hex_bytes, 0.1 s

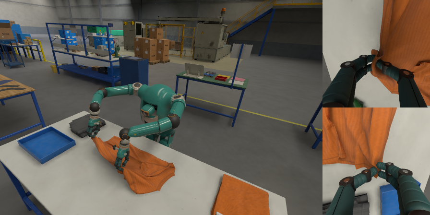R -489 756 966, -11 98 -19, -50 -22 -84, 0, tips 0 -6 141, 12 9 144, -12 10 145. L -212 786 695, -12 97 -19, 50 22 84, 0, tips 0 8 142, 12 -8 144, -12 -9 144. Base. Camera 909, 2 45 89, 100 -5 0

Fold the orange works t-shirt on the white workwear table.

7FD82D86E7D37FB801FFF8008008008008008008008008007F97E8852827805802FFF800800800800800800800800800800800800
